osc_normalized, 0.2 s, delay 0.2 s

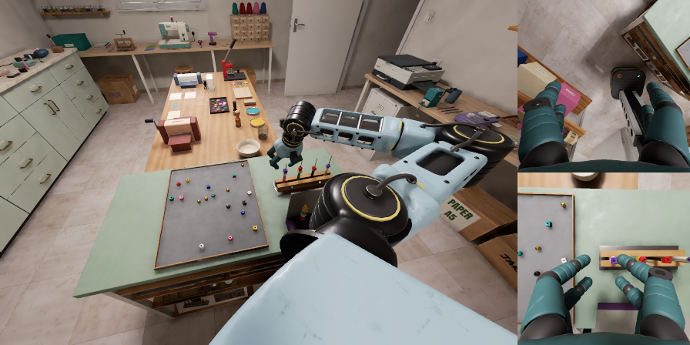R 314 -513 175, 26 -24 -93, -66 -75 1, 35, tips 19 -26 131, 19 26 131, -19 25 131, -19 -25 131. L 403 318 359, 0 0 -100, 0 -100 0, 112, tips 19 66 131, 19 -66 131, -19 -66 131, -19 66 131. Base. Head -54 46. Camera 98 -66 619, 40 -57 -72, -81 -58 0

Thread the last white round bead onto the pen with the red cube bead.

[0.105, 0.313, -0.097, 0.009, 0.012, -0.002, 0.38, 0.000, 0.000, 0.000, 0.000, 0.000, 0.000, 0.000, 0.000, 0.000, 0.000, 0.000, 0.000, 0.000, 0.000, 0.000, 0.000, 0.000, 0.000, -1.00, 0.000, 0.000, 0.000, 0.000, 0.000, 0.000, 0.000, 0.000, 0.000, 0.000, 0.000, 0.000, 0.000, 0.000, 0.000, 0.000, 0.000]
